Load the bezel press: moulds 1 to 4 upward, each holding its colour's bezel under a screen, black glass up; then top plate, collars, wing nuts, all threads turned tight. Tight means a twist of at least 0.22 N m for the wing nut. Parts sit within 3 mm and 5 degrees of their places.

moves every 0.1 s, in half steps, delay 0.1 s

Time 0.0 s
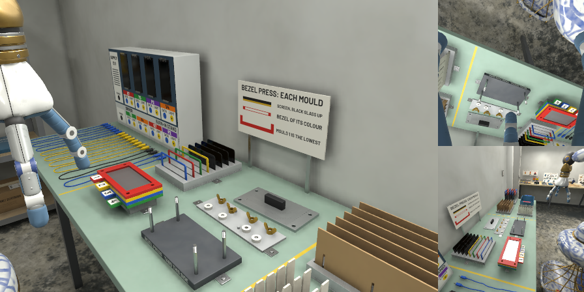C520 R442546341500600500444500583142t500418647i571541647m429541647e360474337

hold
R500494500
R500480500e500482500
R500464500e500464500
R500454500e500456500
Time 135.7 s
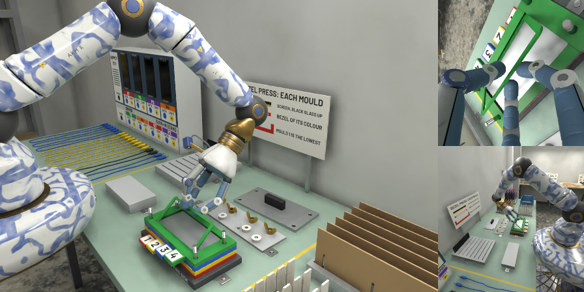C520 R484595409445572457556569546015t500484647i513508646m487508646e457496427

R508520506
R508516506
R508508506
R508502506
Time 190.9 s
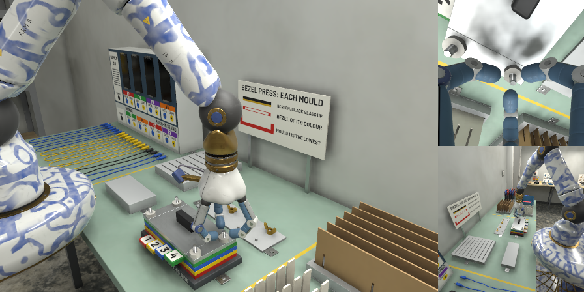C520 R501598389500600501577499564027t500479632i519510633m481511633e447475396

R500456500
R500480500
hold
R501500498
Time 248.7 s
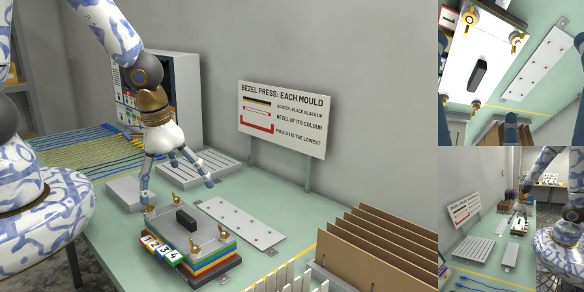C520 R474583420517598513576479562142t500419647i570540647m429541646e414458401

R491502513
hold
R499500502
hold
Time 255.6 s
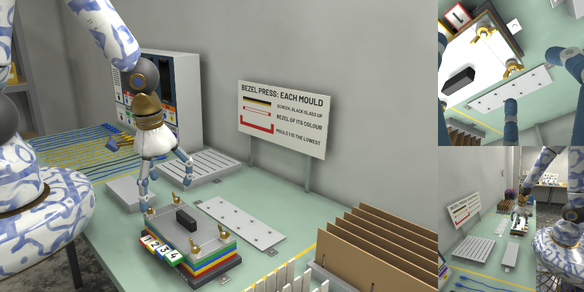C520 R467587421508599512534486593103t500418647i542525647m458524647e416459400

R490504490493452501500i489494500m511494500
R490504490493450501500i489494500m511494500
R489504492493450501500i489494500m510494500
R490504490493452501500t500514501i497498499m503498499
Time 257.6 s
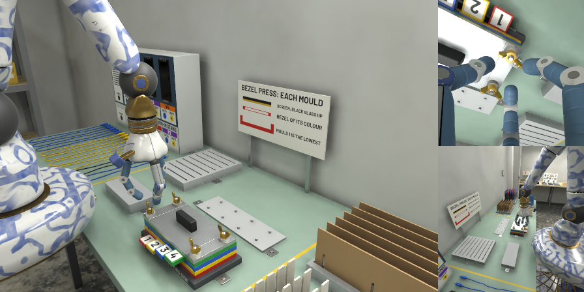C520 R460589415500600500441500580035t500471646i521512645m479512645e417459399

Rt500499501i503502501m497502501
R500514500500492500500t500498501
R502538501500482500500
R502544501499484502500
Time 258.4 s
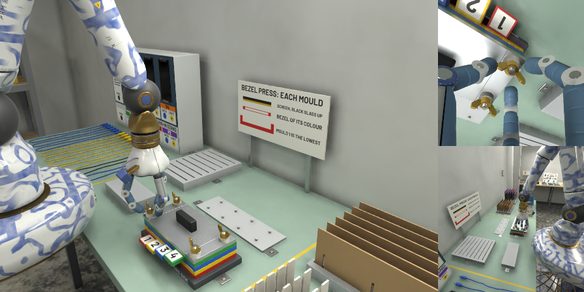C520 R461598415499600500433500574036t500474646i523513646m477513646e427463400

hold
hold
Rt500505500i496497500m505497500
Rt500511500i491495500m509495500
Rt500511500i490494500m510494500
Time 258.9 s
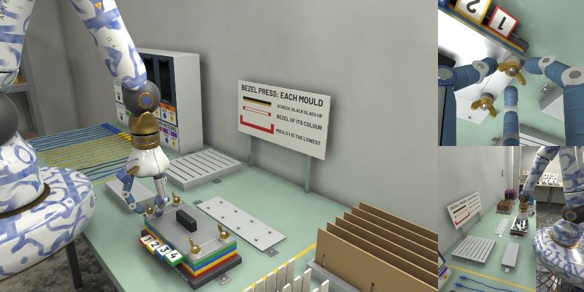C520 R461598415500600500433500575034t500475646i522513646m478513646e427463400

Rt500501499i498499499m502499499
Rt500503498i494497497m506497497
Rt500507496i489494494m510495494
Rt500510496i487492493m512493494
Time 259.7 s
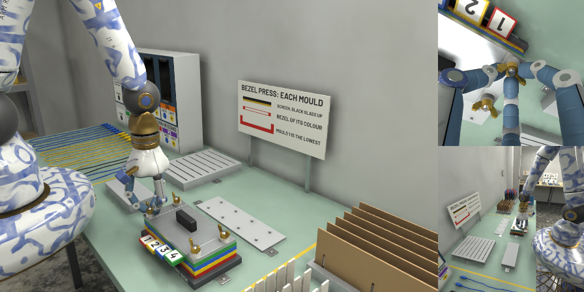C520 R461598415499600500440500580009t500485645i514509645m495503641e427463401

R507500495500610500500
R506500494500610500500e496500525
R504500493498612499500
R502500492498612499500
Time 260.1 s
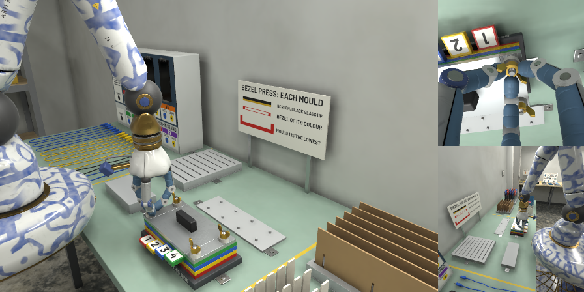C520 R462598414499600500514500599009t500486645i515508646m495503641e426463405

R500500491500612500500
R498500492500612500500t500508497i485495493m502498499
R497500494497612501500
R496500495497594501500t500506498i482497493
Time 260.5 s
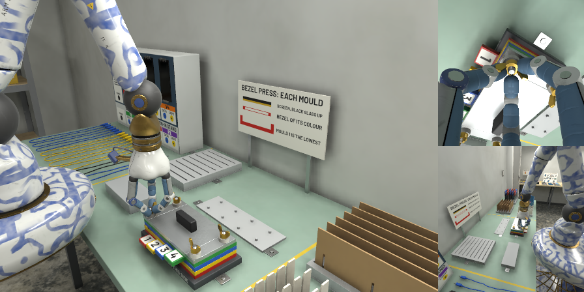C520 R462598412500600501583500556008t500487645i518506646m496502640e425463409

R496500498498568499500
R498502499500540500500i481498492
R502502501500518500500
Rt501506497i480499492
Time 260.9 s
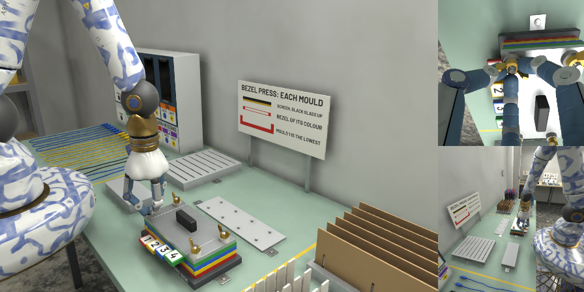C520 R461598411499600501600501507008t500487645i519506647m497501640e424463411

R502502501
Rt501506497i481498492
R504500502498482499500t500503499i491499497
R505498503498456499500t500500499i499500500
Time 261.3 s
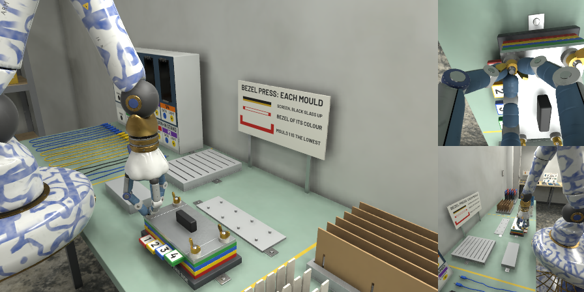C520 R461598411499600501600501505008t500487645i518506646m497501640e424463411

R513480500500446500500t500499500i501500500m499501500
R524454493500450500500t500499499i502500499m498501500
R543450480500436500500t500499500i502501500m497502501
R564470469500410500500t500496500i502502500m495503501
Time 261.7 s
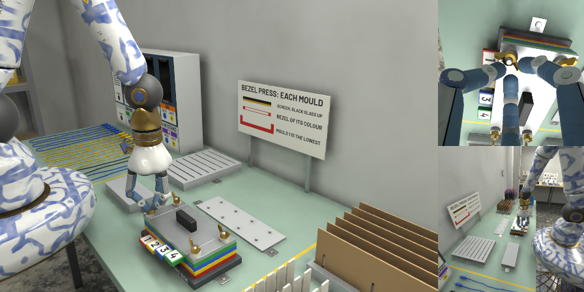C520 R464593411500600500593500537010t500485645i520507647m496502640e421461409

R579486463500394500500t500491501i505505500m487507504
R582490460500390500500i503505500m486508505
R580492461501390498500t500494501m488507504
R580494461501390498500
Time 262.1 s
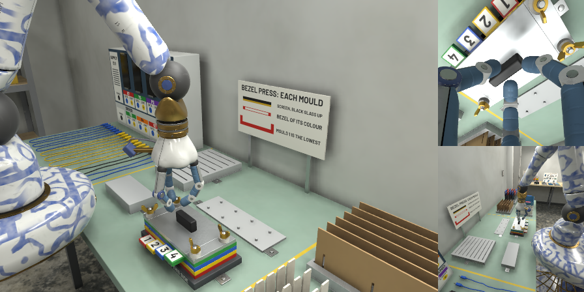C520 R479588403499600500544501590027t500477646i523511646m485508644e427463403

R580500461501392498500i500501500m496503501
R579508463501394498500m498502501
R563512470499412497500
R543508480499440497500
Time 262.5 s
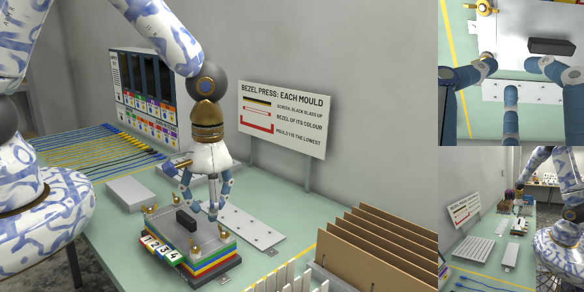C520 R496588395499600500466500594035t500474647i523513646m479512646e438469395

R521504491499468497500
R506502497501488498500m499500500
hold
hold
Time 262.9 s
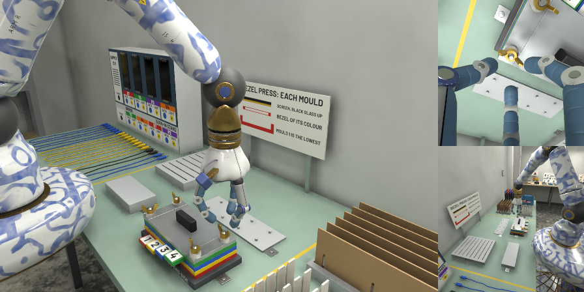C520 R502590392500600500440500580035t500474647i523513646m478513646e442472392

R500504500500498500500
R500524500500490500500
R498542499500482500500e522516501
R498540499500486500500
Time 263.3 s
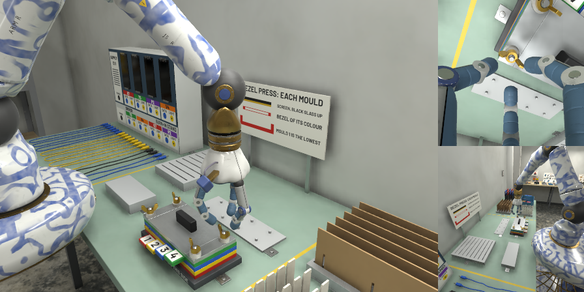C520 R502592392500600500437500578036t500474647i523513646m477513646e443473391

R498526499
R498512499
hold
hold
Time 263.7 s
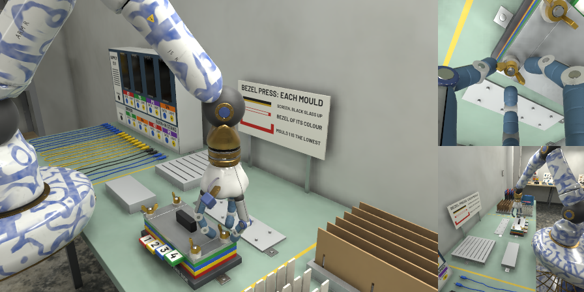C520 R502598391500600500432500574036t500474647i523513646m477513646e447475391

Rt500503500i498499500m502499500
Rt500508500i493496500m507496500
Rt500512500i490495500m510495500
Rt500503500i495497500m505497500
Rt500504498i494497498m505497498
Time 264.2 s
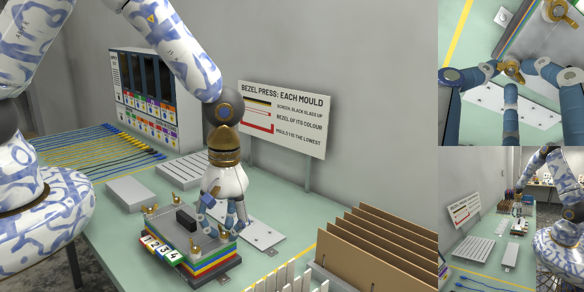C520 R502598391500600500433500574023t500482647i518510647m483510647e446475391

R500500500t500505497i494496496m505497497
R501500498500506500500t500506497i493496496m506497497
R504500497500546500500t500507497i492495496m506497497
R506500497500588500500t500504499i496496498m501499500
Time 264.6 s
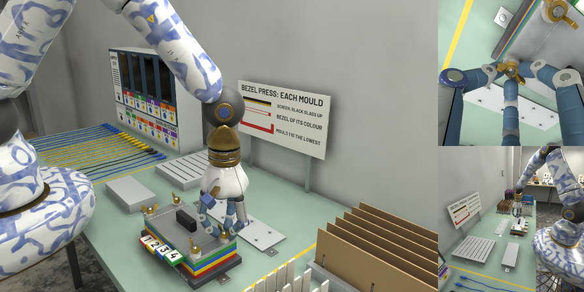C520 R502598391500600500434500575014t500484646i514509646m489506644e447475391

R506498497498608499500i495496498
R506500494498612499500
R504500493500612500500t500503499i493497497
R502500492499612502500t500504498i491497496m501500499
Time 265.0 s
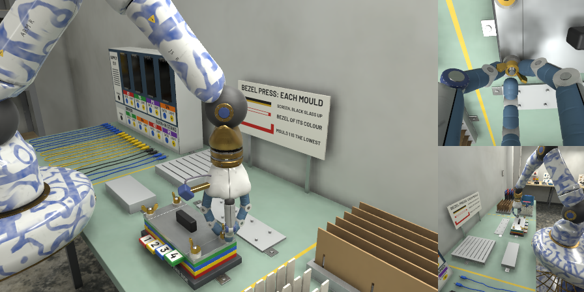C520 R503598390500600500501500600014t500485646i516508646m490505644e447476397

R500500491499612502500i489497496
R498500492500612500500t500505498i489496495m503499498
R495500493498612499500i487495494m503498498e501506537
R494500494497608501500t500506497i485495493m504498498e502508539
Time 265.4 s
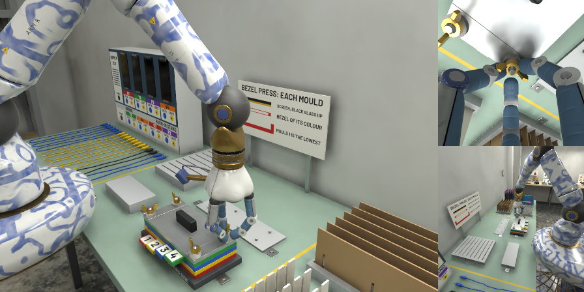C520 R504598388500600500574500567012t500486645i518507647m492505643e448477403

R495500497500586500500t500506497i483495492m504498498e502506530
R495500502500560500500i479497492
R501500503500490500500t500503498i474501491
Rt500505497i479496492
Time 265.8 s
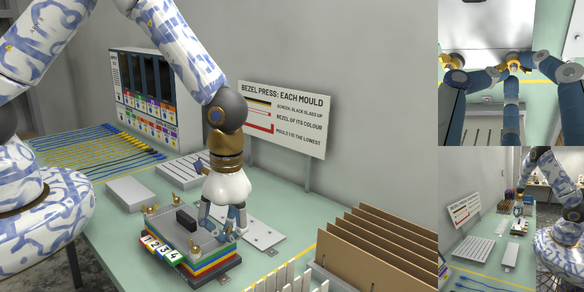C520 R503598387500600501599500510010t500489644i523505647m496503641e449478408

Ri483493492
hold
hold
R504498502498472499500t500504498i488494495
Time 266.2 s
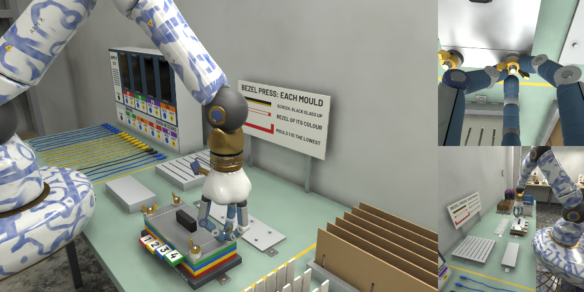C520 R503598387500600501597500524009t500488644i520506647m496503640e449478407

R504492502498446499500t500502500i496498499
R500470500500450500500t500499500i501500500m499500500
R493450496500460500500i502500500m498501501
R481456492500440500500t500497500i503500500
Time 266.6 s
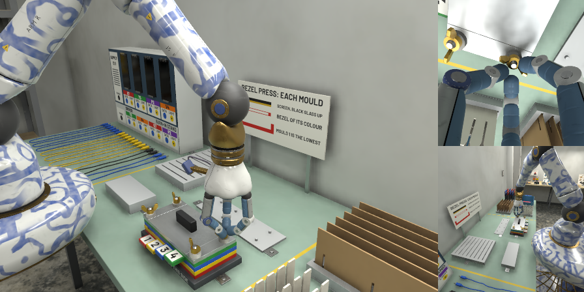C520 R503594387500600500586500552009t500488644i520507647m496503640e447476405

R474474489500414500500t500492501i504504500m491505503
R472486485500400500500t500489502i504506500m486508504
R469488486500398500500t500490501i501505499m486508504
R471492487501398498500t500494501m490505503
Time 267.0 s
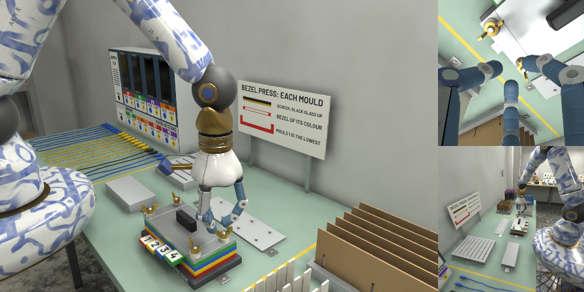C520 R497588384500600500538500593027t500479646i524511647m486509644e440470399

R471496487501400498500i499501500m494503502
R471502487500402500500
R473508488500410500500
R480510491500432500500
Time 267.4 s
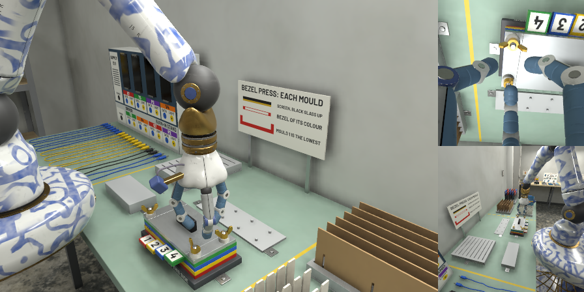C520 R491588382501600500465500594035t500475646i523513647m478512646e435467392

R488508493500456500500
R495504497500480500500
hold
R500500500500500500500
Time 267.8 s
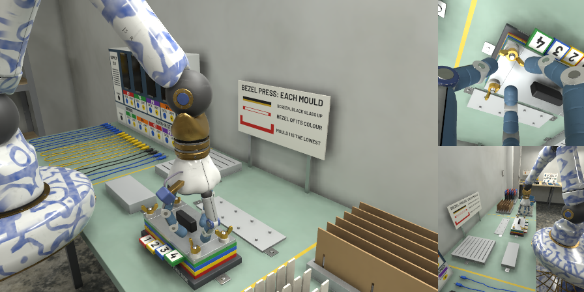C520 R489589380501600500441500581035t500475646i523513647m478513646e434467389

hold
R500504500500498500500
R498524499500488500500
R497542496500478500500
R499540497500482500500
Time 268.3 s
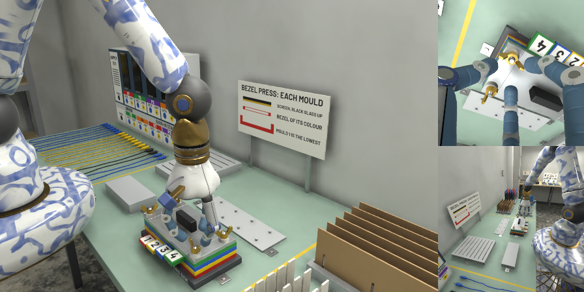C520 R489593380501600500436500577035t500475646i523513647m478513646e435468388

R500526500
R499512502
hold
hold
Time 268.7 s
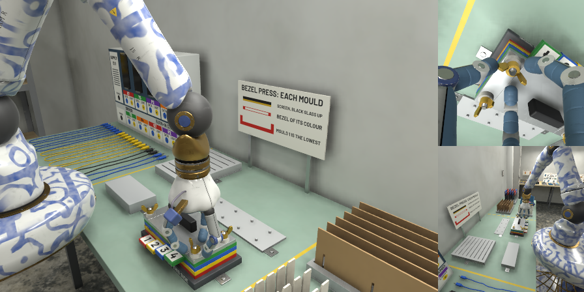C520 R489598380501600500432500573035t500475646i523513647m478513646e439470387

hold
Rt500505500i495497500m504498500
Rt500511500i490495500m509495500
Rt500511500i489494500m510494500
Rt500503499i495498498m504498498
Rt500504497i492495495m507496496
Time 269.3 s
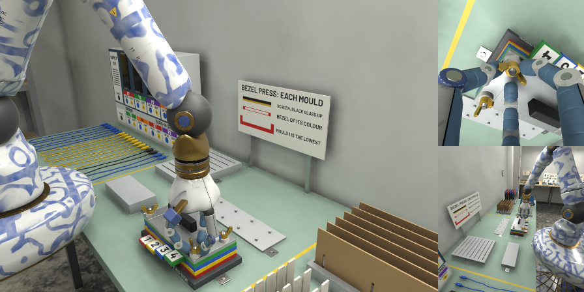C520 R489598380501600500432500573019t500484647i516509648m485509647e439470387

Rt500507496i489493493m509495495
R503500499500520500500i489493494
R505498498500558500500t500507497i489492494m506497497
R506498497500584500500i488492493e506502531
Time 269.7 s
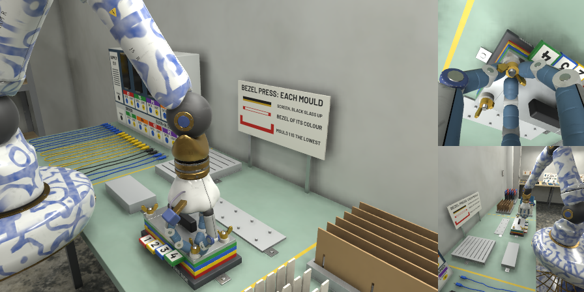C520 R489598380501600500436500577010t500486645i514509646m493504642e439470387

R506498497500594500500
R506498494500596500500
R506498494499594502500
R506498494499594502500
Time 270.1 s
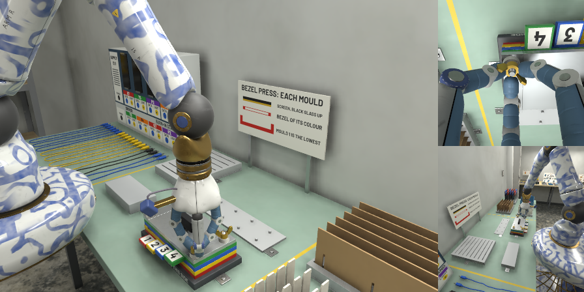C520 R489598379501600500497500600009t500486645i514509646m495503641e441471393

R504498493498594499500
R502498492498594499500
R501500494500594500500t500508497i486493494m503498499
R499500493500596500500
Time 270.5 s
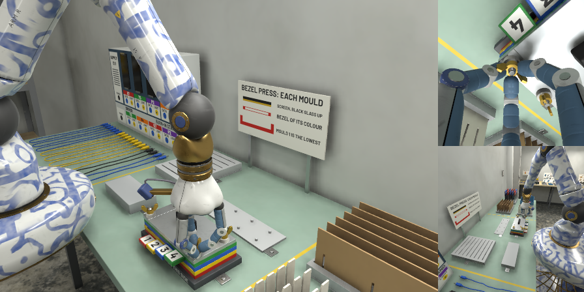C520 R490598378500600500562500579009t500486645i515507646m495503641e442472398

R498500492497596501500i484495493m502499499
R498500495497586501500
R498500495500566500500e506508526
R499502497500542500500
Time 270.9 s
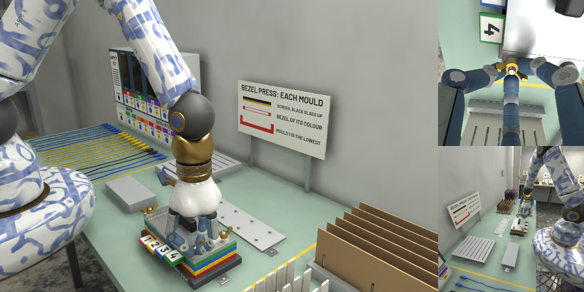C520 R489598376500600499597500523008t500486646i517506647m497502641e443473403

R501502498497520501500i481498492
hold
R503502499
Ri480500492
